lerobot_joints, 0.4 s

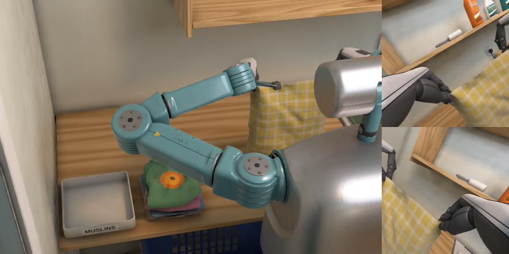R joints 72 44 -40 137 52 -90 65, 454 -121 333, 28 31 -91, 93 17 34, 0, tips 14 45 124, 22 49 125, 5 49 126. L joints 102 57 -74 137 57 -71 80, 455 120 333, 28 -31 -91, -93 16 -34, 0, tips 16 -44 125, 22 -53 127, 5 -44 124. Torso joints 330. Base. Camera -742 553 1234, 75 -16 -64, -20 -98 1
{"right_j1.pos": 72.4, "right_j2.pos": 44.5, "right_j3.pos": -39.6, "right_j4.pos": 137.2, "right_j5.pos": 52.5, "right_j6.pos": -89.9, "right_j7.pos": 64.9, "right_grip.pos": 0, "right_thumb_x.pos": 14.1, "right_thumb_y.pos": 44.8, "right_thumb_z.pos": 123.5, "right_index_x.pos": 22.4, "right_index_y.pos": 48.7, "right_index_z.pos": 125.2, "right_middle_x.pos": 4.8, "right_middle_y.pos": 48.8, "right_middle_z.pos": 125.9, "left_j1.pos": 102.0, "left_j2.pos": 56.6, "left_j3.pos": -74.1, "left_j4.pos": 137.2, "left_j5.pos": 56.8, "left_j6.pos": -71.0, "left_j7.pos": 79.6, "left_grip.pos": 0, "left_thumb_x.pos": 15.7, "left_thumb_y.pos": -44.1, "left_thumb_z.pos": 125.2, "left_index_x.pos": 21.5, "left_index_y.pos": -53.2, "left_index_z.pos": 126.5, "left_middle_x.pos": 4.8, "left_middle_y.pos": -44.2, "left_middle_z.pos": 123.9, "t1.pos": 329.9, "forward.pos": 0.0, "left.pos": 0.0, "turn_left.pos": 0.0}

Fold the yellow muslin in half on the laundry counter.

{"right_j1.pos": 72.4, "right_j2.pos": 44.5, "right_j3.pos": -39.6, "right_j4.pos": 137.1, "right_j5.pos": 52.5, "right_j6.pos": -89.9, "right_j7.pos": 64.8, "right_grip.pos": 0, "right_thumb_x.pos": 19.5, "right_thumb_y.pos": 75.9, "right_thumb_z.pos": 106.9, "right_index_x.pos": 17.6, "right_index_y.pos": 25.6, "right_index_z.pos": 113.5, "right_middle_x.pos": 5.0, "right_middle_y.pos": 36.7, "right_middle_z.pos": 118.9, "left_j1.pos": 102.0, "left_j2.pos": 56.6, "left_j3.pos": -74.1, "left_j4.pos": 137.2, "left_j5.pos": 56.8, "left_j6.pos": -71.0, "left_j7.pos": 79.5, "left_grip.pos": 0, "left_thumb_x.pos": 19.4, "left_thumb_y.pos": -80.7, "left_thumb_z.pos": 106.0, "left_index_x.pos": 18.6, "left_index_y.pos": -26.5, "left_index_z.pos": 113.3, "left_middle_x.pos": 5.2, "left_middle_y.pos": -35.1, "left_middle_z.pos": 118.2, "t1.pos": 329.9, "forward.pos": 0.0, "left.pos": 0.0, "turn_left.pos": 0.0}
